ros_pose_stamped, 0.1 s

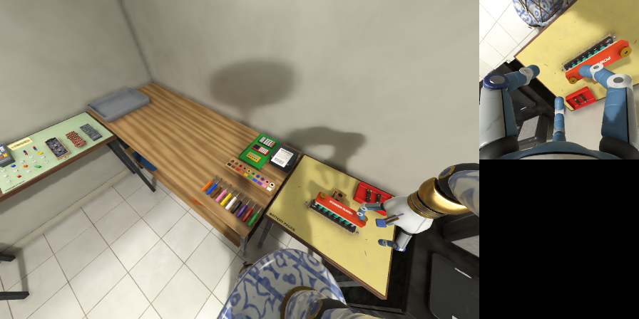R 370 -52 1004, 0 -1 -100, 92 40 0, 70, tips 0 -43 145, 38 22 145, -37 22 146. Base. Camera 2 196 1505, 51 38 -77, 59 -81 0
pose: {position: {x: 0.3697, y: -0.0520, z: 1.0042}, orientation: {x: 0.547, y: 0.837, z: -0.001, w: 0.003}}
gripper: {position: 0.0702}
thumb: {thumb_x: 0.0000, thumb_y: -0.0428, thumb_z: 0.1455}
index: {index_x: 0.0375, index_y: 0.0217, index_z: 0.1453}
middle: {middle_x: -0.0371, middle_y: 0.0220, middle_z: 0.1457}
base: {forward: 0.0000, left: 0.0000, turn_left: 0.000}

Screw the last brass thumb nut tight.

pose: {position: {x: 0.3634, y: -0.0508, z: 1.0041}, orientation: {x: 0.513, y: 0.858, z: -0.001, w: 0.003}}
gripper: {position: 0.0701}
thumb: {thumb_x: 0.0000, thumb_y: -0.0431, thumb_z: 0.1459}
index: {index_x: 0.0371, index_y: 0.0214, index_z: 0.1457}
middle: {middle_x: -0.0370, middle_y: 0.0219, middle_z: 0.1458}
base: {forward: -0.0001, left: 0.0000, turn_left: 0.000}
